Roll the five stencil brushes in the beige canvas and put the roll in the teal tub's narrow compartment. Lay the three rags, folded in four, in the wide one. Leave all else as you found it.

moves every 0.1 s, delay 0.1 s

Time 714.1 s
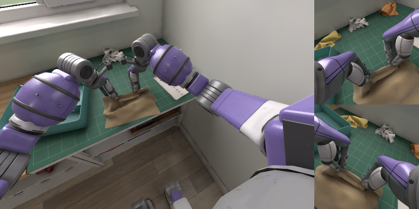C557 R472611345498591459451535580000t516539623i522548625m503544624r488556620e546577304 L451611333535591478537465414000t517462624i523450626m506453625r487453622e411571255 E477556

hold
hold
Rr500499500
R500499500t503527487i497482491m502496497r501500500 L500499500501500500500t502471486i496520490m499509494r500499500
R500496500501500501500t501510495i499499498m500508501r500510502 L500496500t500487494i498505497m498496498r499488502
R500491500502500501500t499484501i500523502m499530503r500522502 L500492499502500501500t498511500i499482502m498478501r499479501
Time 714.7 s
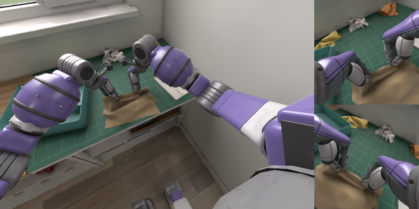C557 R472611344498591459451534580000t516539623i522548625m504544624r488555620e546577304 L451611333535591479537466414000t517462624i523449626m505453625r487453622e411572254 E477556

R501487499503500501500t499470501i500536501m499533502r500526501 L500486499503500502500t498524501i500474500m500470502r500469501
R501483499504500502500t499467502i499530500m500532500r500518500 L500483499504500502500t499528502i499474499m500477501r501479499
R501482499504500502500t500481500i499517498m501516498r500510499 L501482499504500502500t500517501m500486499r501489498e493493500
R502483497504500502500t500494500i500504499m500507499 L502483496504500503500t500505500i499495499m500494499r501497498
R504487494504500502500 L503485492505500503500i500499500
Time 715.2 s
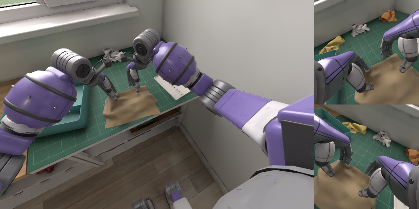C557 R472605344495593465450528582058t515510624i521583626m504583625r488583622e548577304 L451604333532593484538472412048t515486625i521422625m504424626r487422622e409570254 E477556

R508491489505500502500 L504489486507501504500r500499500
R513496484507499501500 L506493479510501506500
R516499480508499500500 L508496473513501508500
R517502477508499500500 L509497470514501508500
R518504476508500500500 L510499468513501508500
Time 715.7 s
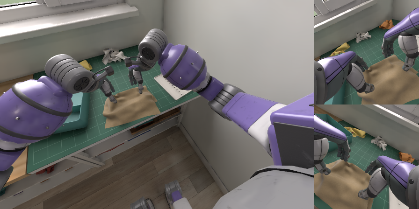C557 R477600338493597475448518584060t515509624i521584626m504585625r488585621e556579301 L453599325523597499539490408050t515486624i521421625m504421625r487420621e404571247 E477556

R518504476508500500500 L510500468513502508500
R517506477508500499500 L510500469513502507500
R516510478507501499500 L510503469513501507500e496509476
R515514478505502499500 L510506468512500506500e498510476
R514517478504503498500 L511508468512500506500e501513473
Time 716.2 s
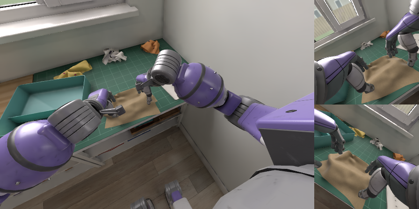C557 R486603326494599490449505586060t515509624i521584626m504585625r488585621e569583292 L457599309510597523536518408050t515486624i521421625m504421625r487420621e401577234 E477556

R512520479503504498500 L512510468513500506500e504514471
R511522479503504498500 L511511468513500506500e504514470
R511521481503504498500 L511510471512500505500e505512472
R509517485503503499500 L509507477510500504500e504509478
R506510491502503499500 L506504485507500502500e503505485
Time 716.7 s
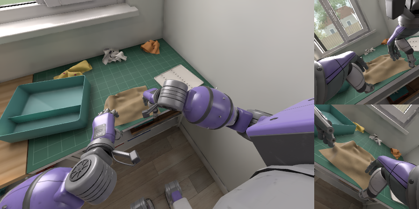C557 R492613316496600497455501589060t515509624i521584626m504585625r488585621e577587282 L462604293501590544533541415050t515486624i521421625m504421625r487420621e402584219 E477556

R503506495 L502503493
hold
hold
hold
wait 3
L500501501
